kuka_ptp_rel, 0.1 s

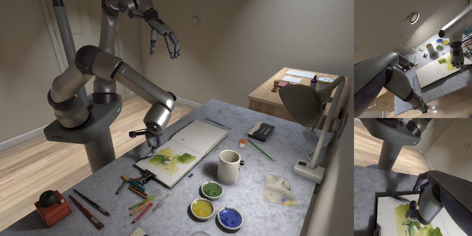R joints 12 43 81 11 72 -129, 463 -310 802, 1 0 -100, -40 92 -1, 6, tips 17 31 113, 25 71 114, 5 36 99, -11 30 88. L joints -49 22 89 -33 52 35, 462 -45 1149, 0 0 -100, -91 42 0, 106, tips 17 12 136, 28 -115 137, 6 -116 138, -18 -116 134. Camera 692 -987 1360, -15 86 -49, 99 17 -2

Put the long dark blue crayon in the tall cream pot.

R: PTP_REL {A1 0.08, A2 0.43, A3 -0.50, A4 0.04, A5 0.50, A6 0.02}
R: GRIP(5.8)
L: PTP_REL {A1 0.01, A2 0.05, A3 -0.06, A4 0.01, A5 0.01, A6 -0.02}
